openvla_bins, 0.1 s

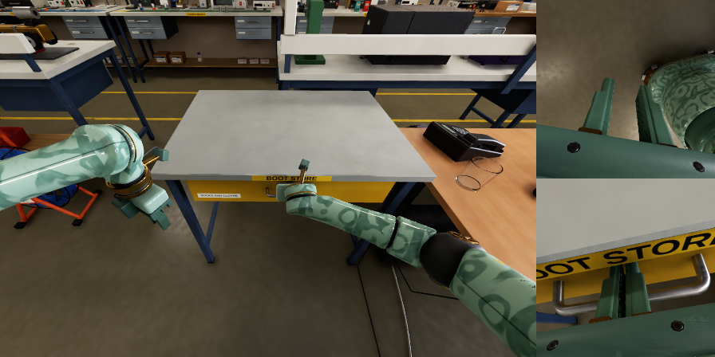R 81 28 701, 0 -12 99, 100 0 0, 3. L -252 98 475, 0 69 72, 86 36 -35, 24. Base. Head 0 46. Camera 1263, 0 -70 -72

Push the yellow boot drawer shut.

128 128 124 128 128 128 15 128 128 128 128 128 128 56 128 128 128 128 128
